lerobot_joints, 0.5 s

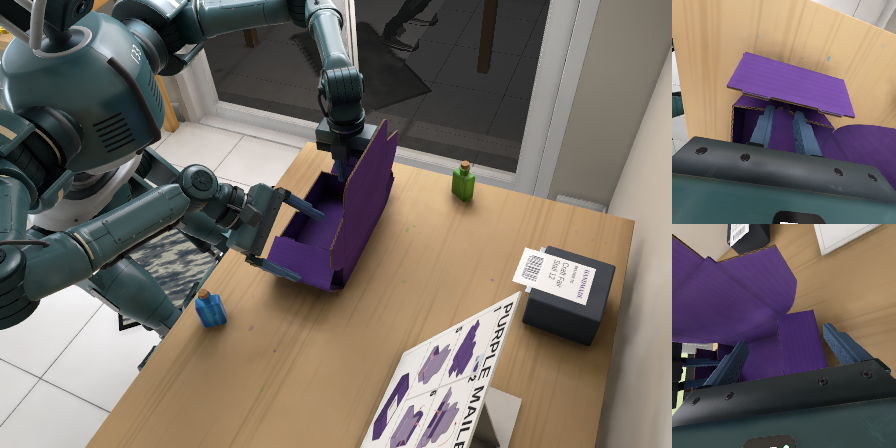R joints 106 46 -111 124 -134 57 -74, 509 -109 110, 70 24 -67, -1 -94 -35, 104. L joints 94 28 -94 87 -86 87 -31, 506 110 69, 1 -1 -100, 100 0 1, 28. Torso joints 248. Base. Camera 854 -636 852, -31 59 -74, 92 38 -9
{"right_j1.pos": 105.7, "right_j2.pos": 45.5, "right_j3.pos": -110.7, "right_j4.pos": 124.0, "right_j5.pos": -134.4, "right_j6.pos": 56.6, "right_j7.pos": -74.1, "right_grip.pos": 94, "left_j1.pos": 94.5, "left_j2.pos": 28.2, "left_j3.pos": -94.1, "left_j4.pos": 86.9, "left_j5.pos": -85.8, "left_j6.pos": 87.4, "left_j7.pos": -31.3, "left_grip.pos": 25, "t1.pos": 247.9, "forward.pos": 0.0, "left.pos": 0.0, "turn_left.pos": 0.0}

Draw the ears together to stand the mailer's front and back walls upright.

{"right_j1.pos": 99.6, "right_j2.pos": 47.0, "right_j3.pos": -112.3, "right_j4.pos": 122.4, "right_j5.pos": -144.1, "right_j6.pos": 51.7, "right_j7.pos": -68.1, "right_grip.pos": 94, "left_j1.pos": 93.7, "left_j2.pos": 28.3, "left_j3.pos": -94.7, "left_j4.pos": 86.9, "left_j5.pos": -86.5, "left_j6.pos": 86.6, "left_j7.pos": -31.3, "left_grip.pos": 25, "t1.pos": 246.5, "forward.pos": 0.0, "left.pos": 0.0, "turn_left.pos": 0.0}
